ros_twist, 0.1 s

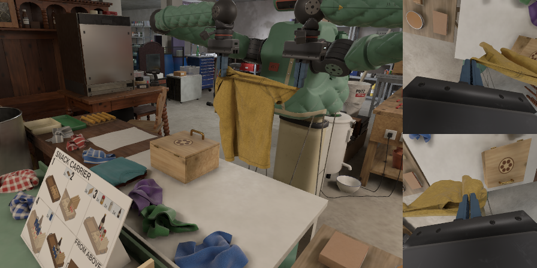R 617 62 483, 0 1 -100, 14 -99 -1, 5. L 573 355 484, 0 -1 -100, 14 -99 1, 2. Camera 1325 798 616, -60 -72 -35, -77 63 2

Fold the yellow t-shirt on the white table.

right_twist: {linear: {x: 0.000, y: 0.000, z: 0.000}, angular: {x: 0.00, y: 0.00, z: 0.00}}
right_gripper: {position: 0.000}
left_twist: {linear: {x: 0.000, y: 0.000, z: 0.000}, angular: {x: 0.00, y: 0.00, z: 0.00}}
left_gripper: {position: 0.000}
